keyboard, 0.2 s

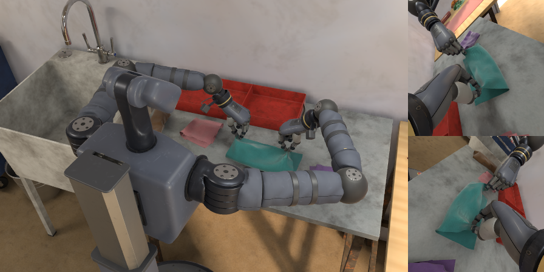R 235 1072 1062, 0 100 -1, -90 1 44, 0, tips 14 42 123, 17 55 124, 7 45 63, -10 43 56, -22 42 51. L 63 1073 1142, 0 100 0, -90 0 44, 0, tips 15 -41 123, 17 -54 125, 7 -45 63, -10 -43 56, -22 -42 51. Base. Camera 1141, -4 68 73, 100 6 0

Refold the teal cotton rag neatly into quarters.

R> d5 f9 w12 L> d6 f10 w11
